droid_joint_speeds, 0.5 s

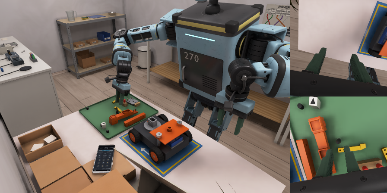R joints 82 60 -92 118 -121 71 63, 428 -279 894, 24 0 -97, 1 -100 0, 25. L joints 105 72 -89 125 92 -93 53, 363 336 1052, 0 1 -100, 2 -100 -1, 55. Torso joints 496. Base. Camera 945 579 1517, -55 -66 -51, -76 65 -2

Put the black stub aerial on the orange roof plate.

[-0.06, -0.04, -0.03, -0.09, -0.06, -0.08, -0.01, 0.77, 0.00, 0.00, 0.00, 0.00, 0.00, 0.00, 0.00, 0.50, 0.000, 0.000, 0.000, 0.000]
